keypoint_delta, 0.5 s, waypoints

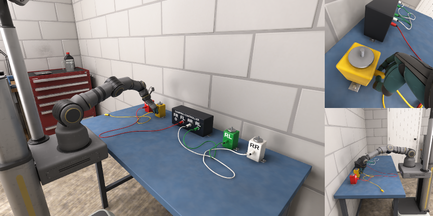R -56 491 1245, 20 89 41, 48 27 -83, 1, tips 10 29 89, 15 48 91, 5 37 52. Base. Camera 526, -1 34 94, 100 2 0

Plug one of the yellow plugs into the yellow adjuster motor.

R501503492494497504493495514t505514494i503485492m500500500 B500500500
